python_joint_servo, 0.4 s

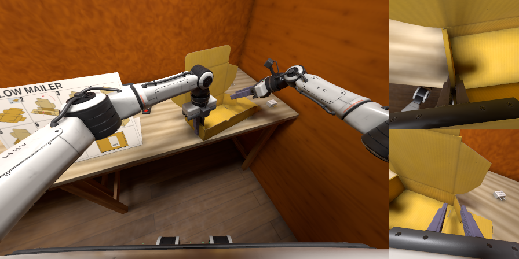R joints 74 38 -73 53 -69 49 -47, 727 -223 896, 52 57 -64, 72 -69 -2, 40. L joints 81 -2 -85 54 79 -90 -92, 540 -24 827, 0 1 -100, 53 -85 -1, 9. Torso joints 316. Base. Head -1 49. Camera 148 -1 1283, 66 -1 -75, -1 -100 0
right.servo_j([1.289, 0.672, -1.270, 0.932, -1.205, 0.851, -0.812])
right.gripper.move(0.040)
left.servo_j([1.414, -0.036, -1.479, 0.941, 1.386, -1.566, -1.609])
left.gripper.move(0.009)
torso.move(0.316)
base.move(0.000, 0.000, 0.000)
head.move(-0.014, 0.847)

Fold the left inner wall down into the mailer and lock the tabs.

right.servo_j([1.305, 0.713, -1.216, 0.911, -1.108, 1.042, -0.929])
right.gripper.move(0.080)
left.servo_j([1.445, 0.070, -1.496, 0.981, 1.428, -1.555, -1.863])
left.gripper.move(0.004)
